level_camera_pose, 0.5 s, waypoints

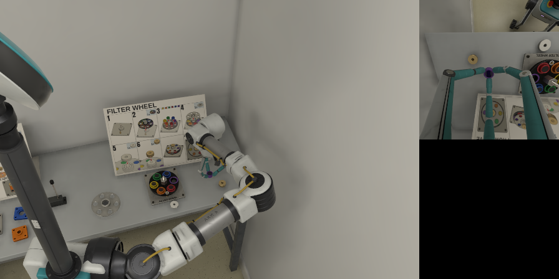R 54 1456 1045, 1 100 0, -98 1 22, 21, tips 0 -17 199, 14 8 199, -15 9 199. Base. Camera 1531, 3 76 64, 100 -4 0
R514864511501600500402501522021t500500500i500500500m500500500 B500500500

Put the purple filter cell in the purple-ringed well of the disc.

R481866510500600500401500513006t500507498i489494496m510494496
